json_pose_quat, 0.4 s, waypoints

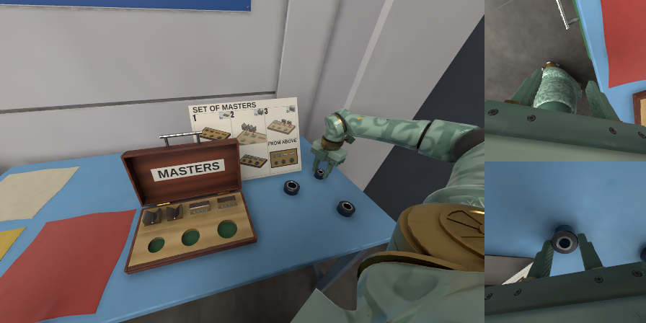R 379 -599 829, -1 -1 -100, -100 9 0, 40. L 405 290 909, 1 -1 -100, 51 -86 1, 70. Base. Head -38 38. Camera 190 -53 1261, 62 -48 -62, -62 -79 0
{"right": {"position": [0.379, -0.599, 0.829], "rotation": [0.004, 0.673, -0.740, 0.000], "gripper": 0.040}, "left": {"position": [0.405, 0.290, 0.909], "rotation": [0.006, 0.964, 0.265, 0.005], "gripper": 0.070}, "base": [0.000, 0.000, 0.000], "head": [-0.663, 0.664]}

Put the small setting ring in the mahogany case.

{"right": {"position": [0.373, -0.580, 0.883], "rotation": [0.000, 0.685, -0.729, -0.004], "gripper": 0.029}}
